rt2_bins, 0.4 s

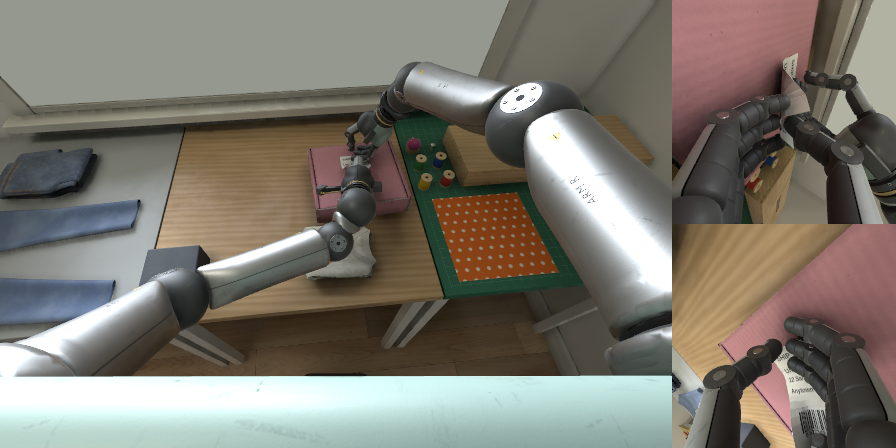R 770 -56 88, 20 41 -89, -39 -80 -46, 2, tips 0 -11 145, 23 9 147, 0 9 147, -23 9 147. L 667 -61 108, 86 -9 -51, 51 5 86, 1, tips 0 9 144, 23 -4 144, 0 -10 146, -23 -4 144. Base. Head 0 57. Camera 126 0 703, 54 0 -84, 0 -100 0

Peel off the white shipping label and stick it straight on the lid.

0 128 128 128 128 128 128 249 128 128 128 128 128 128 128 128 128 128 128 128 127 128 132 128 128 128 230 128 131 128 128 123 129 128 124 128 128 123 129 128 128 128 128 128
